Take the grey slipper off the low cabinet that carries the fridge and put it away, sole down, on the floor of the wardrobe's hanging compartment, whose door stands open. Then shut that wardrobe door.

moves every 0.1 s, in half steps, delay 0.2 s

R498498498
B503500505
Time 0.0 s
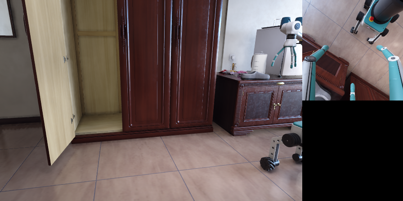C516 R765537636500600500404500472175t500404700i583548700m417548700e843501657

B509501517
B518502533
B527503547
B533504558
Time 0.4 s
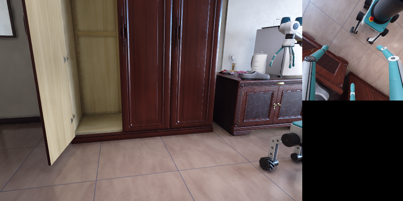C516 R758537639500600500406500467175t500404700i583548700m417548700e835501664

B536505566
B538506569
B537506566
B533505559
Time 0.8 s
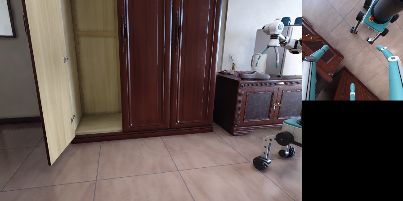C516 R731537648500600500414500449175t500404700i583548700m417548700e801501687

B526503549
B519502536
B510501520
hold
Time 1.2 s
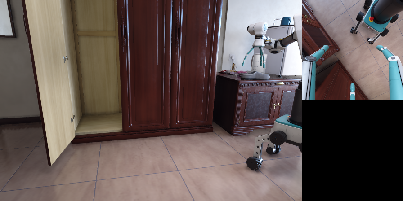C516 R709537651500600500422500437175t500404700i583548700m417548700e772501700

hold
hold
hold
hold
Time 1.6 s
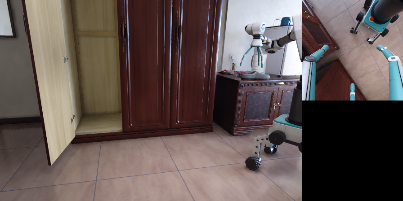C516 R708537651500600500423500436175t500404700i583548700m417548700e771501701

hold
R519502516500492500500e546474513
R541508536500480500500e590446525
R565512559500468500500e633416530
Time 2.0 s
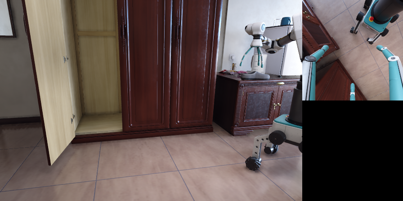C516 R708537651500600500424500435175t500404700i583548700m417548700e772500701

R577514571500458500500e654416519
R582514581500446500500e663434499
R584514586500438500500e660452481
R579512586500430500500
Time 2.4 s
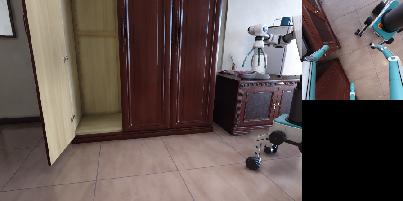C516 R720540663500600500441500419175t500404700i583548700m417548700e796486705

R571510584500428500500
R563506579500426500500
R556504575503428499500
R549502571503428499500
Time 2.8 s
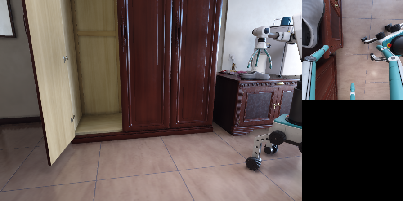C516 R733542678500600499479499402175t500404700i583548700m417548700e819480699

R545502566503426499500
R541500564500426500500
R539500560500426500500
R534498560502428501500
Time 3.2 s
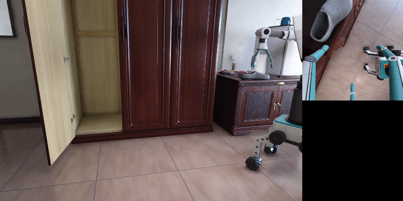C516 R742543690500600500523500403175t500404700i583548700m417548700e830476694

R531498558502428501500
R529496554502428501500
R527496553501426498500
R523496551501426498500
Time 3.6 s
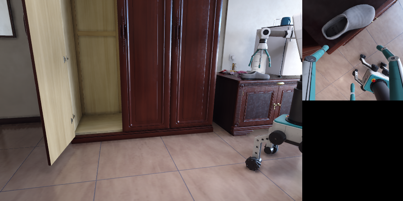C516 R747543701500600500562500421175t500404700i583548700m417548700e836473691

R522496550500426500500
R521496547502428501500
R521496547502428501500
R516496547502428501500
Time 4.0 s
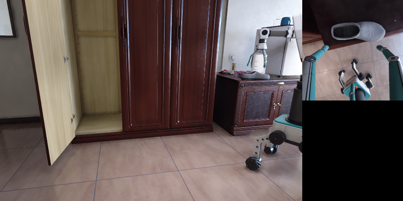C516 R752543710500600499590500456175t500404700i583548700m417548700e838472690

R515494546500426500500
R514494543500426500500
R514494543503428499500
R512494542503428499500
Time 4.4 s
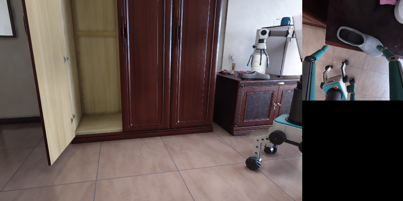C516 R754543719500600499600500498175t500404700i583548700m417548700e839472689

R511494541502428501500
R510494538500426500500
R508496537500428500500
R506496536500428500500
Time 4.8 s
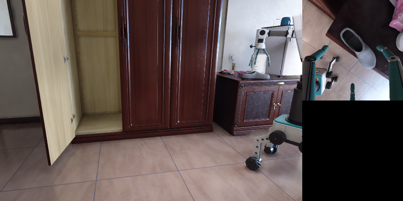C516 R757542726500600500591500541175t500404700i583548700m417548700e838472690

R505496535502428501500
R506496534502426501500
R507496532503426499500
R505498531501428498500e488498509
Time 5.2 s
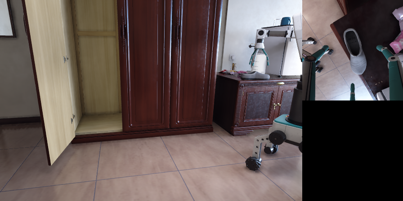C516 R758542733500600500566500575175t500404700i583548700m417548700e837473691

R502500529501430498500
R500500523500436500500
R500502519500442500500
R501506514500454500500
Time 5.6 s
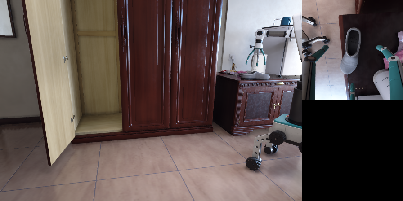C516 R758542738500600500529500596175t500404700i583548700m417548700e835472692

R501510510500466500500
R501508505500480500500
hold
hold
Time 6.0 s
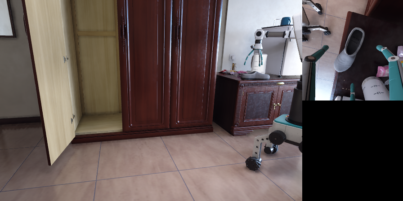C516 R759544741500600499506500600175t500404700i583548700m417548700e834473692

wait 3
R499496497
R498494496
R499492495
hold
hold
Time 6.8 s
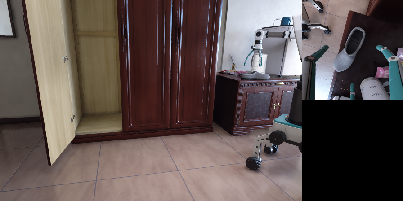C516 R758544741500600500505500600175t500404700i583548700m417548700e834473693

hold
hold
R503520499t500505500i495497500m505497500
R505544499t500511500i491495500m509495500
R507568500t500512500i490494500m510494500
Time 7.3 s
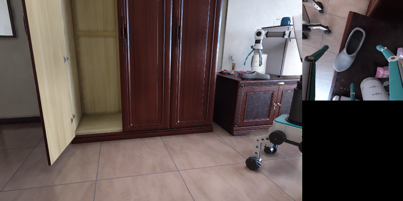C516 R758544741500600500505500600175t500404700i583548700m417548700e834473692

R505578499502500501500t500504501i495497501m505497501
R504578498t500514502i482490503m518490503
R504576498t500501500i498499500m502499500
R504566498t500512501i486492502m514492502
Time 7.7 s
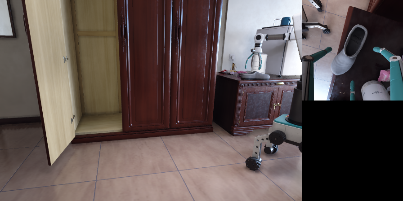C516 R759556741500600500505500600155t500415700i573542700m427542700e834476692

R501558498t500494498i509505497m491505497
R501548498i507504498m493504498
R499540497
R501524498
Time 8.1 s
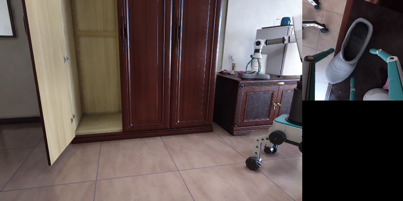C516 R760568741500600500505500600140t500422700i565538701m435538701e833479692

hold
hold
hold
R494504499501498498500
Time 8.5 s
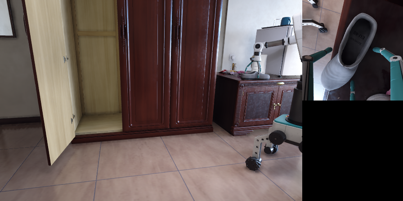C516 R760572741500600500505500600153t500417699i572541700m428541700e833480692

R491510499
R491510499
R494504499500498500500
hold
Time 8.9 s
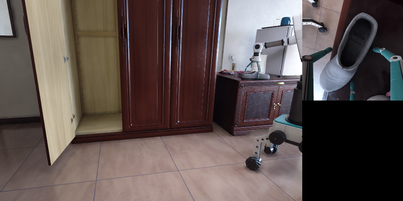C516 R759574741500600500504500600153t500417699i572541700m428541700e832481693

hold
hold
Rt500509501i492496501m508496501
Rt500519503i484491503m516491503
Rt500519503i484491503m516491503
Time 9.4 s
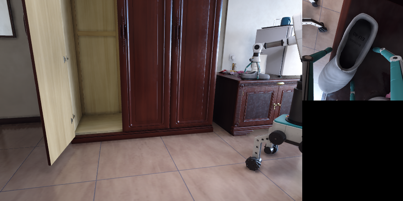C516 R759574741500600500503500600150t500419700i570541700m430541700e831481693

Rt500519502i484490502m516490502
Rt500519500i488493500m512493500
Rt500519500i491494499m512492500
Rt500519500i493496499m513489501
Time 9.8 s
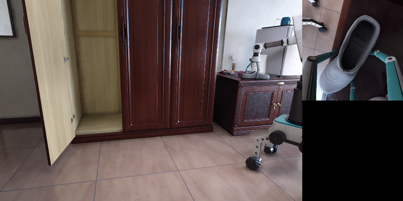C516 R759574741500600500503500600108t500439702i550529702m446533702e831481693

Rt500519499i493496498m512489500
Rt500519499i492495498
Rt500518499i491494498m510489500
Rt500516499i491493498m509488500
hold
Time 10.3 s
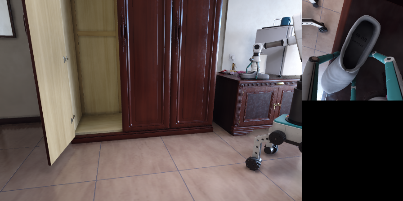C516 R759574741500600500503500600094t500448702i540525700m449534702e831481693

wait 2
R501476498
R499450497
R496418491
R490400482
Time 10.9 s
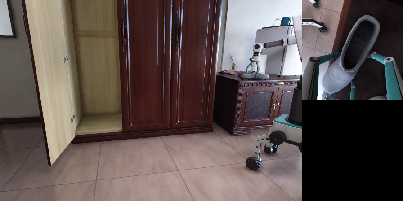C516 R759571741500600500503500600089t500451702i537523699m450532702e832480692

R479392464500496500500
R468398444500494500500
R455426427500490500500
R450460419500490500500
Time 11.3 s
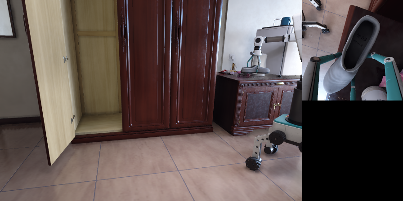C516 R756554736500600501502499600086t500453702i537523699m450531702e834476692

R454490424t500511499i503500501e486504508
R462504438500496500500t500513499i505500501e486504508
R477504461t500513499i507500502
R489502480498498499500t500513499i506499501m507490500
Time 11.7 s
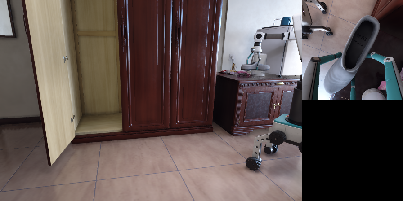C516 R748550724500600501497499600086t500455702i538523700m451531702e832476693

Ri503498500m507489500
Rt500511499i498497499
hold
hold
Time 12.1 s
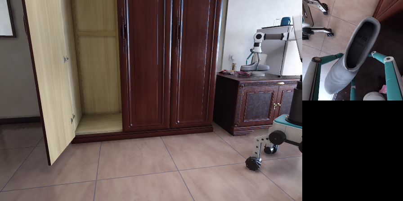C516 R747551722500600500496500600086t500458702i542523700m451531702e831476694

B501502501
B503508505
B506516510
B509525514
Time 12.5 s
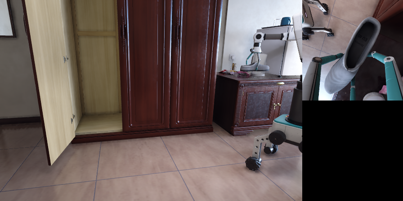C516 R745551721500600500496500600085t500459702i541523700m450530703e829476694

B513534519
B515541523
R495494497 B517547527
B519553531
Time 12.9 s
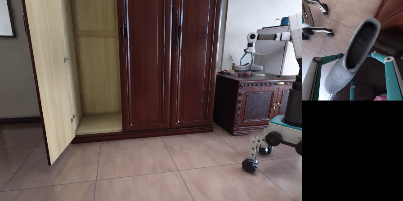C516 R721551715500600500490500599084t500459702i541523700m450529703e807476693

B521557534
B522560535
B522563537
B523565538
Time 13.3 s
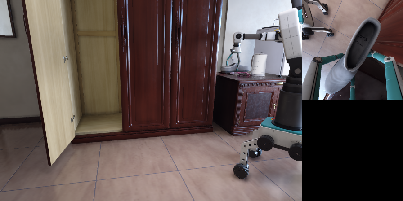C516 R681551701500600500480500598084t500460702i541523700m451529703e769476688

B523565538
B523563537
B521561535
R503498500501500501500 B520557533
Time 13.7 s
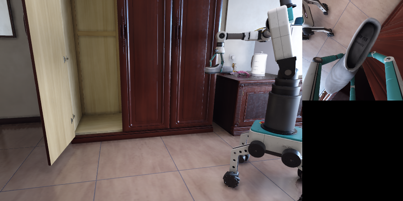C516 R637551680500600500469500595083t500460702i541522700m451529703e726476677

B519553531
B517547528
B515541524
R504496499 B512533520
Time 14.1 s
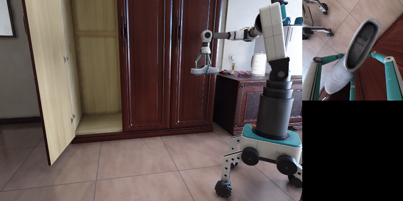C516 R603551659500600501460499592083t500460702i541522700m451529703e693476664

B510525515
B507517510
B503509505
B502501504
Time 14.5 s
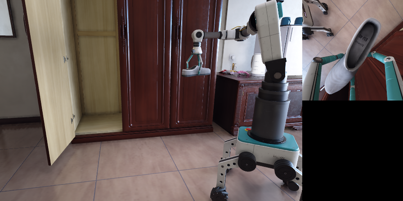C516 R587551647500600501455499589083t500461702i542522700m451528703e677476656

B505497508
B510495516
Ri496500499 B515494525
Ri494500499 B520493533
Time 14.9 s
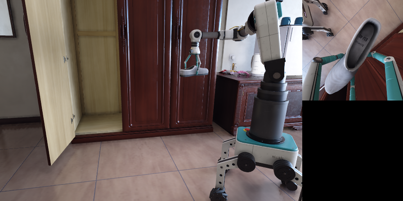C516 R582551647499600501453499588083t500461702i541522700m451528703e671476658

Ri492500499 B524491540
Ri492497499m506494500 B529489547
Ri494495499 B533487553
Ri498493500 B537486559
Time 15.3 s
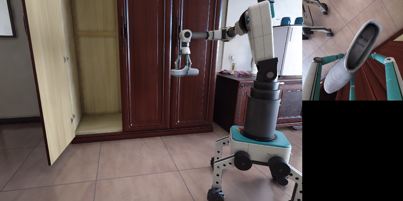C516 R557551643499600501443499582079t500461702i536525699m451527703e644476666

B540485565
B543484570
B546484574
B548483577
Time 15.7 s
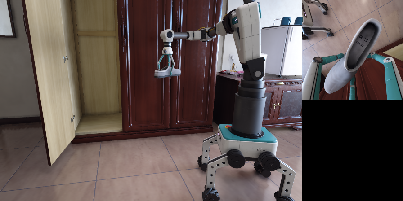C516 R519551633499600501428499569078t500461702i536522699m452527703e600476672

B549483580
B550482582
B550482582
B550482581
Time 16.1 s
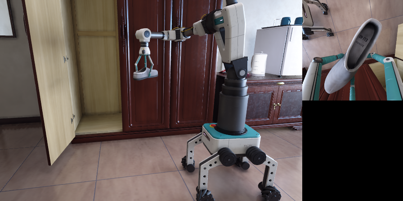C516 R475551610499600500413499550078t500461702i537522699m453527703e544476667

B549483580
B548483578
B547484576
B545484573
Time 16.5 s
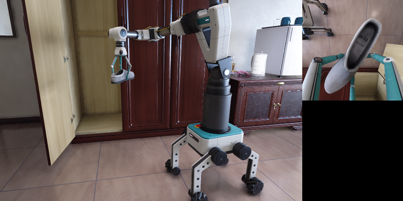C516 R439551576499600500404499527078t500461702i537522699m453527703e491476648

B542485568
B538485563
B535486557
B531488551
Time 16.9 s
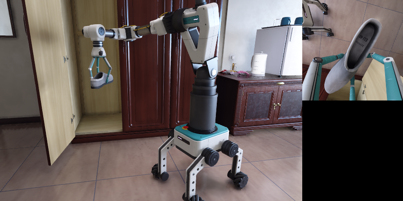C516 R414551541499600500400499506078t500461702i537522699m453527703e451476622

B527490544
B522491537
B518493530
B513495522
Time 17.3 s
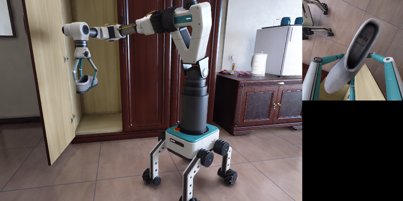C516 R403551515499600500400499492078t500461702i537522699m453527703e427476601

B508497513
hold
hold
hold
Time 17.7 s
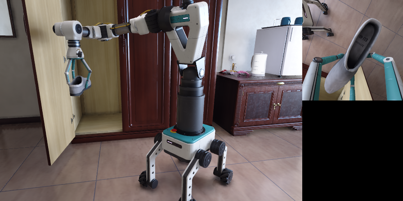C516 R400551506499600500401499488078t500461702i537522699m453527703e420476593

hold
hold
E494500
E477502
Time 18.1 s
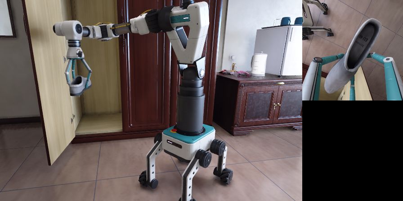C516 R400551507499600500401499488078t500461702i537522699m453527703e421476594

E451503
E422506
E393507
E369509
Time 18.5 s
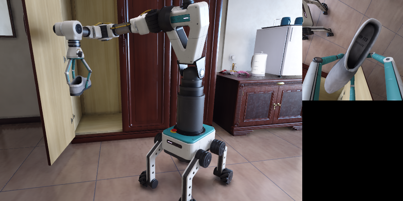C516 R400551507499600500401499488078t500461702i537522699m453527703e421476594

E351510
E339511
E335512
E338512
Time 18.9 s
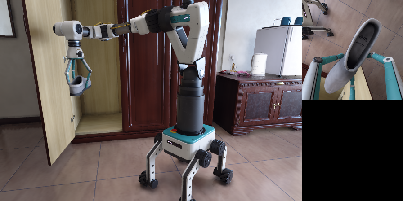C516 R400551507499600500401499488078t500461702i537522699m453527703e421476594

E349511
E366509
E390507
E418505
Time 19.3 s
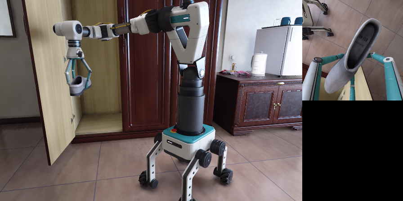C516 R400551507499600500401499488078t500461702i537522699m453527703e421476594

E450504
hold
hold
hold
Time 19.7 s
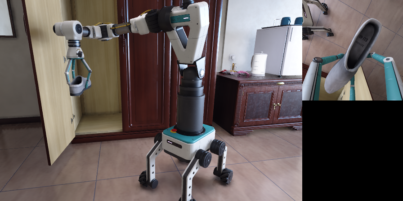C516 R400551507499600500401499488078t500461702i537522699m453527703e421476594

hold
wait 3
R503504499
R502518501e498528499
R504536502503500499500e496550498
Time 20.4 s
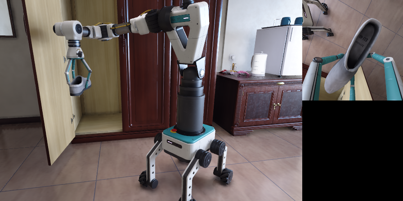C516 R400551507499600500401499488078t500461702i537522699m453527703e421476594

R504554502e495564498
R503556499e494562499
R503552499e493558501
R502550501500500500500e493556501
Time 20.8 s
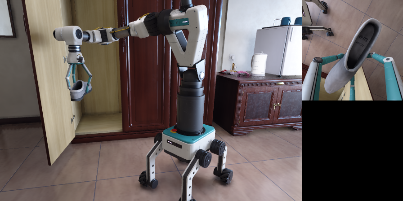C516 R400560507500600501401500488078t500461702i537522699m453527703e420485593

R502546501e493554501
R502546501e491552500
R503548499e491552500
R503548499e491552500
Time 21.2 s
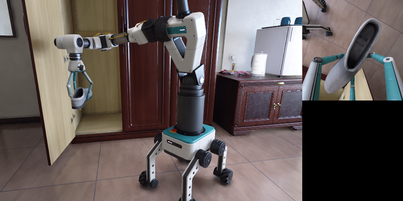C516 R400569507500600501401500488078t500461702i537522699m453527703e419495594

R503546499e491550500
R503542499e491548500
R502544501e493546501
R502540501e495542502
